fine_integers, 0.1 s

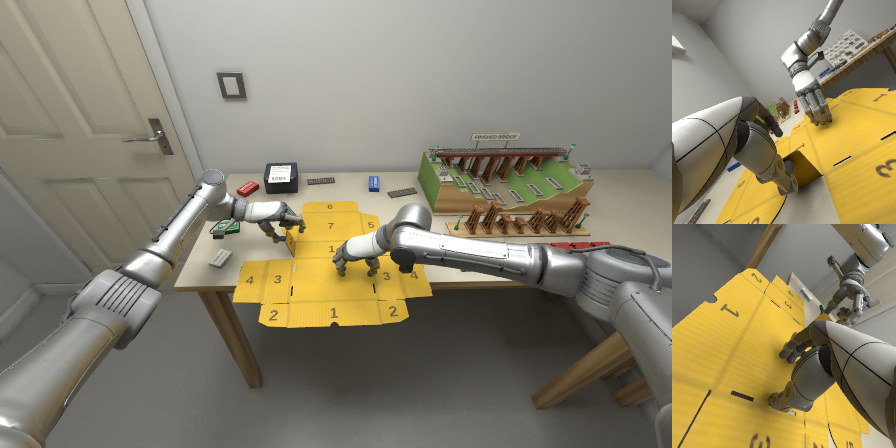R 631 -71 869, 16 0 -99, 17 98 3, 59, tips 12 14 134, 25 88 136, 6 89 136, -11 89 131. L 725 105 920, 1 -56 -83, -1 83 -56, 27, tips 15 -21 122, 17 -81 123, 7 -47 80, -11 -44 71. Base. Camera 139 -1 1480, 75 -2 -66, -2 -100 0
63109,-7051,86941,2611,29723,177,5877,1248,1359,13435,2466,8817,13559,634,8894,13573,-1122,8920,13132,72500,10523,92004,-225,30030,-9137,2717,1480,-2081,12218,1661,-8127,12327,650,-4709,8040,-1065,-4353,7135,0,0,0

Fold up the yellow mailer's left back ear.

63123,-7331,86133,2657,29744,-11,6145,1249,1067,13437,2472,8805,13596,634,8895,13577,-1124,8909,13130,72580,8604,91644,-208,30243,-8398,2672,1500,-2104,12211,1662,-8131,12323,652,-4683,8066,-1067,-4376,7187,3,-2,-1
